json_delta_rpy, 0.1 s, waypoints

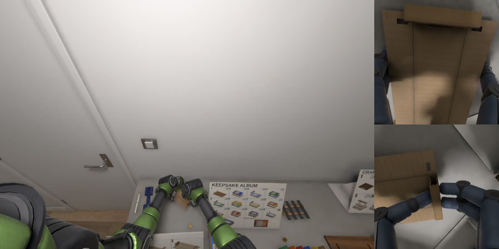R 464 63 58, -14 -20 -97, -55 -80 24, 7, tips 0 -13 129, 12 11 130, -12 12 130. L 527 160 18, -2 -4 -100, 84 -55 0, 126, tips 0 75 146, 12 -74 147, -12 -74 147. Base. Camera 116 18 1043, 72 15 -68, 20 -98 0

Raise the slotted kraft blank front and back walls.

{"right": {"position": {"x": 0.1, "y": 0.1, "z": 0.2}, "rotation": {"roll": 0.2, "pitch": 0.1, "yaw": 0.0}, "grip": 0.03, "thumb": {"thumb_x": 0.0, "thumb_y": 2.3, "thumb_z": -1.2}, "index": {"index_x": 0.0, "index_y": -1.1, "index_z": -0.2}, "middle": {"middle_x": 0.0, "middle_y": -1.9, "middle_z": -0.9}}, "left": {"position": {"x": 0.0, "y": 0.0, "z": 0.1}, "rotation": {"roll": 0.0, "pitch": -0.1, "yaw": 0.0}, "grip": 0.96, "thumb": {"thumb_x": 0.0, "thumb_y": -8.0, "thumb_z": 0.0}, "index": {"index_x": 0.0, "index_y": 8.0, "index_z": 0.0}, "middle": {"middle_x": 0.0, "middle_y": 8.0, "middle_z": 0.0}}, "base": {"forward": -0.2, "left": -0.2, "turn_left": 0.0}}
